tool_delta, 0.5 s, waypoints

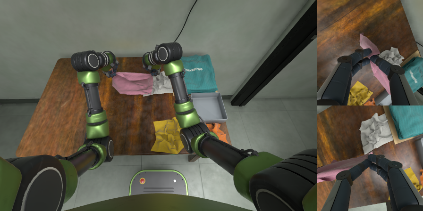R -33 578 538, -3 94 35, 97 11 -23, 0, tips 0 -6 146, 12 4 147, -12 5 148. L -239 577 536, -6 94 35, 62 -24 75, 0, tips 0 7 146, 12 -5 148, -12 -6 147. Base. Head 0 60. Camera 859, 0 87 50, 100 0 0

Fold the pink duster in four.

R468498504500497501500t500512494i500490496m500489495 L489470503502497490500t500487494i500511495m500510496 B500500500 E501500
